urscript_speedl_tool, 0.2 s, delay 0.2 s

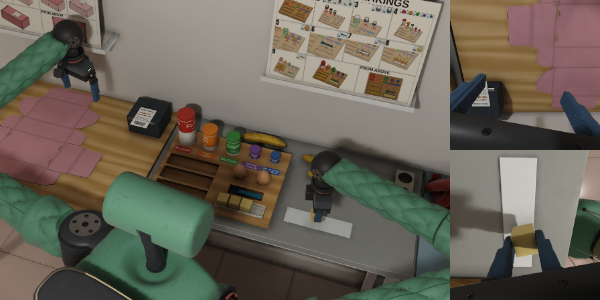R 281 1297 959, 1 100 0, -7 0 -100, 31. L -446 1115 1298, 0 100 0, -85 0 52, 110. Camera 1359, 0 73 68, 100 -1 0

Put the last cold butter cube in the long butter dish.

speedl(in_tool([-0.224, -0.011, -0.039, 0.01, -0.01, 0.27]), a=5) # right
rq_move(189) # right
speedl(in_tool([0.001, 0.001, 0.000, 0.00, 0.00, 0.00]), a=5) # left
rq_move(0) # left
